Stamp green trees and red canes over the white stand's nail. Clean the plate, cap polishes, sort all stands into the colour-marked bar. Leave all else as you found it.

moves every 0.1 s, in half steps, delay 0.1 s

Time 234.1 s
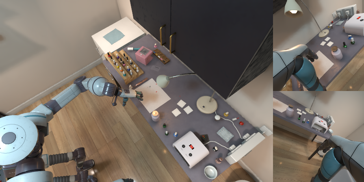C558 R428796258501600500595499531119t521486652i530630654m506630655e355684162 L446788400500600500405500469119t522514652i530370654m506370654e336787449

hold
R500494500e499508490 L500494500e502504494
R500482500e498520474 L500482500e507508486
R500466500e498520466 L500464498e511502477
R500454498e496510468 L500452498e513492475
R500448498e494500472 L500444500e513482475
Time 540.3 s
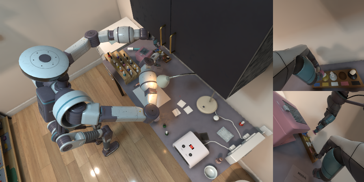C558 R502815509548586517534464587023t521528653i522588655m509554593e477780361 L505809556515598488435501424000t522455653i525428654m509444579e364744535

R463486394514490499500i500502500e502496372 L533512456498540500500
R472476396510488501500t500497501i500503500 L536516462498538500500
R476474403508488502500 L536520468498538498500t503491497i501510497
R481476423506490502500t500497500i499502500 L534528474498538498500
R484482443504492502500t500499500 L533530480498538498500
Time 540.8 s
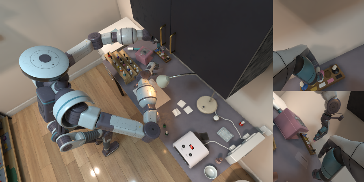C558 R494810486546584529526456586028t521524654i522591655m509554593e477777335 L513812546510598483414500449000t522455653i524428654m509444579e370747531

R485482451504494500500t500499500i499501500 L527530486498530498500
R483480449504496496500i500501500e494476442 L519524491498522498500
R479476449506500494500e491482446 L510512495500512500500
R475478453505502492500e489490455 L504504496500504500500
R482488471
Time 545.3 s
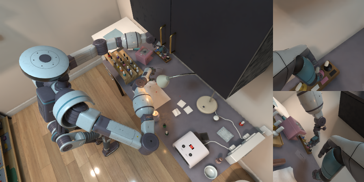C558 R487803470549580535521450584030t521523653i522593655m509554593e474771314 L517825543507598480405500468001t521457652i524426654m509444579e379757521

Lt500501500
hold
Lt500502500i500498500
hold
L500498500t500503500i499497500m500500502
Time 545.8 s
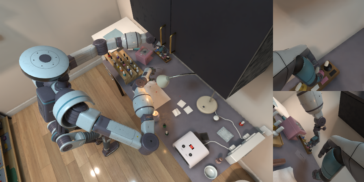C558 R487803470549580535521450584030t521523653i522593655m509554593e474771314 L517825543507598480405500468004t521459652i524425654m509444579e379757521

Lm500501509
Lt500504501i499496500m500501506
Lt500504501m500501508
Lt500505500i499496500m500500506
L500498500t500503500m500500506
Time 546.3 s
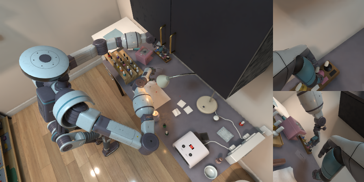C558 R487803470549580535521450584030t521523653i522593655m509554593e474771314 L517825543507598480405500468010t521463653i523420655m509446588e379756521

Lt500502500i500498500
hold
hold
Lm500500501
L498490502
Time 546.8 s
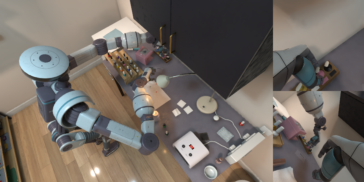C558 R487803470549580535521450584030t521523653i522593655m509554593e474771314 L517825543507598480405500468014t521466653i523418655m509445592e379756521

L498472506
L497454510
L495448508
L481446509500498498500t500502500i499498500
L461448510502496494500e437478554
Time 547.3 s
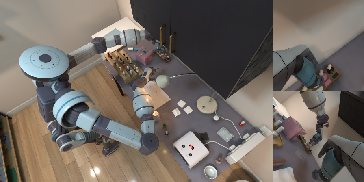C558 R487803470549580535521450584030t521523653i522593655m509554593e474771314 L516814545507598481406501467015t521466653i523417655m509446593e375752526

L437450514503494490500t500504500i499496500
L417446513505494486500
L405444512505492486500t501503500i500497500
L401444512503492486500t501504500i500497500
L405444512503492484500e377486550
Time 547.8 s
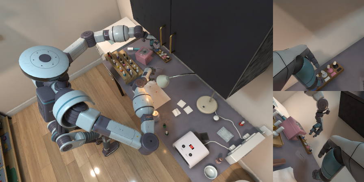C558 R487803470549580535521450584030t521523653i522593655m509554593e474771314 L495800549520597487409514461022t521471653i522412655m509445593e346748544

L407446512505492486500t500505500i499496500
L416452509503492488500t500502500i499498500
L434462508501494490500t500504500i499496500
L460478506500498494500
L484492503500500498500t500502500
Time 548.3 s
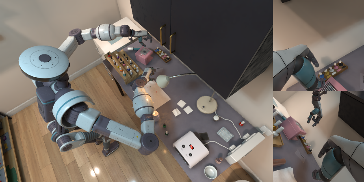C558 R487803470549580535521450584030t521523653i522593655m509554593e474771314 L477788552532595492414525456029t521476653i522408655m509445593e324746551

hold
hold
hold
hold
hold
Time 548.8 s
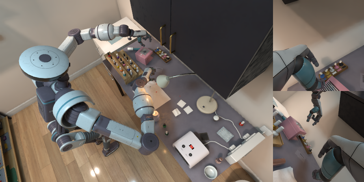C558 R487803470549580535521450584030t521523653i522593655m509554593e474771314 L477788552532594492414525456031t521477653i521407655m509445593e321746551

L500502502
hold
hold
hold
L518508497i500501500
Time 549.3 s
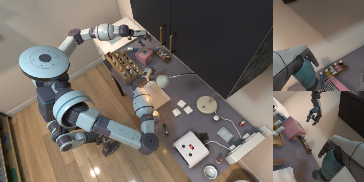C558 R487803470549580535521450584030t521523653i522593655m509554593e474771314 L477788552532594492414525457031t521477653i521407655m509445593e321746551

L538516492t500499500
L547522489500500498500
L548520491i500501500e541508489
L542520491502498498500t500497500i500504500m500500499e539508490
R500498500 L539520490t500499500i500502500m499500500e537512488
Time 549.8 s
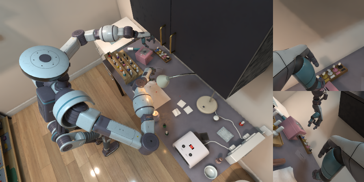C558 R487803470550580535521450584030t521523653i522593655m509554593e474771314 L487793550533594492414526456028t521476653i522409655m509445593e332749549

L551532485502498496500t500497500i500503500e549524481
L567544482502496496500t500499500i500501500e561530474
L577558477502496494500t500498500i500503500e570536468
L579562475504496494500t500499500i500501500
L575562477505498492500i500499500
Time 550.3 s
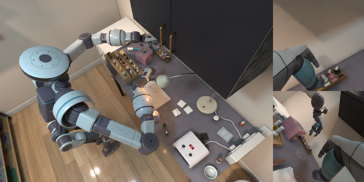C558 R488803470550580535521450584030t521523653i522593655m509554593e474771314 L505805545536593494416530455024t522473653i522412655m508446593e348756541

L569562480507498490500i500499500
L555554485505498490500
L539540488504500494500
L520520495504500496500
L506508498
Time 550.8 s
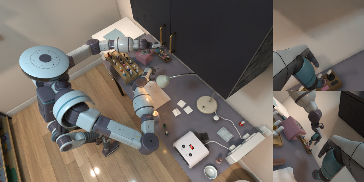C558 R488803470549580535521450584030t521523653i522593655m509554593e474771314 L517817541541591497418536456025t522473653i522410655m508445593e359765532

hold
hold
hold
hold
hold
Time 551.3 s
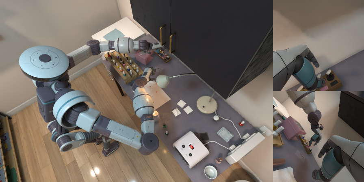C558 R488803470549580535521450584030t521523653i522593655m509554593e474771314 L517817541542591498418537456025t522473653i522410655m508445593e359766532

L502500500
hold
hold
hold
L500512502
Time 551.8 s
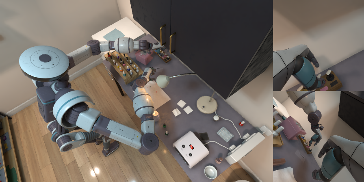C558 R488803470549580535521450584030t521523653i522593655m509554593e474771314 L518817541542591498418537456025t522473653i522410655m508445593e359766532

L502524502
L504530502
L504526504
L502518504
L504508504e506496498
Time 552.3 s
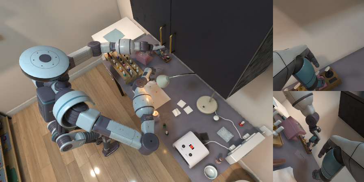C558 R488803470549580535521450584030t521523653i522593655m509554593e474771314 L518823542542591497418536456025t522473653i522410655m508445593e360769530

L504502506
L504500506
L504504504
L506502504
hold
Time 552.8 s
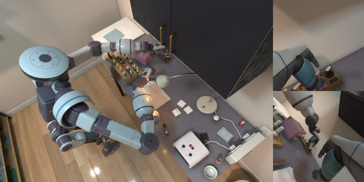C558 R487803470550580535521450584030t521523653i522593655m509554593e474771314 L520823543542591498418537456025t522473653i522410655m508445593e362767530

L500500500
L494494496
L489486491
L489472489
L489458491t500501500
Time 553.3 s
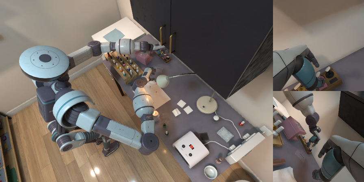C558 R487803470549580535521450584030t521523653i522593655m509554593e474771314 L518821541542591498418537456025t522473653i522410655m508445593e360767531

R500500500 L480448499
L468446504498500502500i500499500e466470530
L460454508t500501500e462468532
L459462511496500502500t500501500
L459470511496500504500
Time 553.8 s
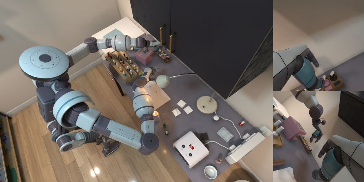C558 R487803470549580535521450584030t521523653i522593655m509554593e474771314 L510808542541591497418536455026t522474653i522410655m508445593e351762538

L459468511t500502500i499499500
L443460514498500504500i499498500
L423452521496502506500
L411446523t500502500i500498500e420456539
L409450524498504504500
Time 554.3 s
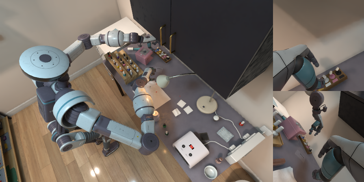C558 R488803470549580535521450584030t521523653i522593655m509554593e474771314 L493797547538592495417532455029t521476653i522408655m508445593e336755546

L423462519
L445474513498502504500
L470488508
hold
hold
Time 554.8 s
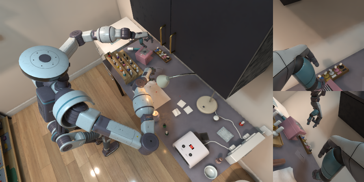C558 R487803470549580535521450584030t521523653i522593655m509554593e474771314 L481791550537593495416531456030t521477653i522407655m508445593e324750550

hold
hold
hold
hold
hold
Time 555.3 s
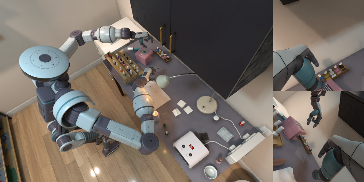C558 R487803470549580535521450584030t521523653i522593655m509554593e474771314 L481791550536593494416530456030t521477653i522407655m508445593e324750550

hold
hold
hold
hold
hold
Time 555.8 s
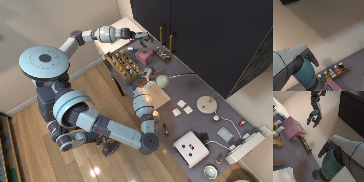C558 R487803470549580535521450584030t521523653i522593655m509554593e474771314 L481791550536593494416530456030t521477653i522407655m508445593e324750550

hold
hold
hold
hold
hold
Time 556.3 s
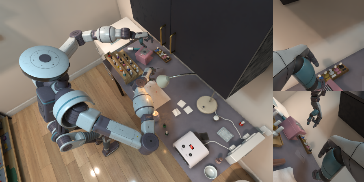C558 R487803470549580535521450584030t521523653i522593655m509554593e474771314 L481791550536593494416530456030t521477653i522407655m508445593e324750550

done
